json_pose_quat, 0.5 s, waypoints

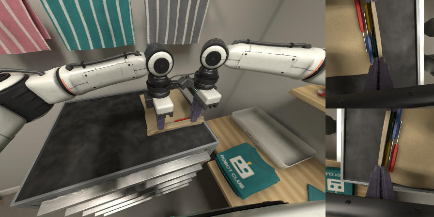R 429 -182 1014, 0 0 -100, 99 15 0, 2. L 411 -38 1013, 0 0 -100, -99 -14 0, 2. Base. Head -8 45. Camera 150 -11 1372, 70 -10 -71, -14 -99 0
{"right": {"position": [0.429, -0.182, 1.014], "rotation": [0.001, -0.654, -0.757, -0.001], "gripper": 0.002}, "left": {"position": [0.411, -0.038, 1.013], "rotation": [0.001, 0.756, -0.655, 0.001], "gripper": 0.002}, "base": [0.000, 0.000, 0.000], "head": [-0.139, 0.787]}

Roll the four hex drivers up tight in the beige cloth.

{"right": {"position": [0.459, -0.178, 1.014], "rotation": [0.000, -0.653, -0.758, -0.002], "gripper": 0.003}, "left": {"position": [0.439, -0.033, 1.014], "rotation": [0.001, 0.757, -0.653, 0.001], "gripper": 0.003}, "base": [0.000, 0.000, 0.001], "head": [-0.139, 0.784]}
